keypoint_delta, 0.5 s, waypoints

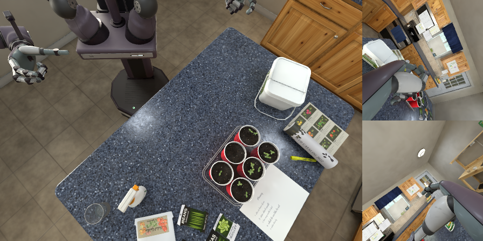R -377 437 328, 97 -3 -23, -23 -32 -92, 114, tips 15 -25 137, 24 109 141, 6 109 141, -9 32 71, -22 32 63. L 196 389 534, -20 -6 -98, -95 -23 21, 0, tips 44 -85 94, 21 -87 141, 6 -31 67, -9 -29 61, -19 -23 64. Camera 834, 4 94 33, 100 -4 0

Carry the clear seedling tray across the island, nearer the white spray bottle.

R500500500t500500500i500500500m500500500r500500500l500500500 L478504433513573503515566506t501500500i500500500m500499500r501500500l498494493
